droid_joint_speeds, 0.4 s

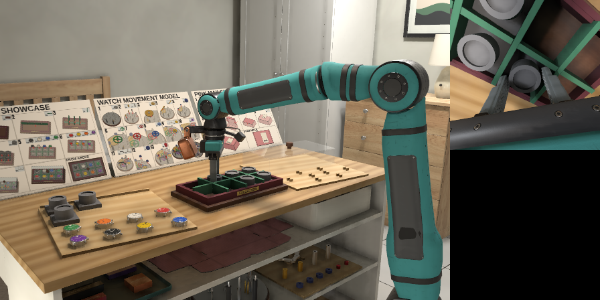R joints 8 4 101 0 75 -28, 682 -93 59, 0 0 -100, -34 94 0, 53. Base. Camera 47 1175 485, 42 -88 -23, -90 -43 1

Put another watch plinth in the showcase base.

[-0.05, 0.02, -0.11, 0.01, 0.07, 0.07, 0.52, 0.000, 0.000, 0.000]
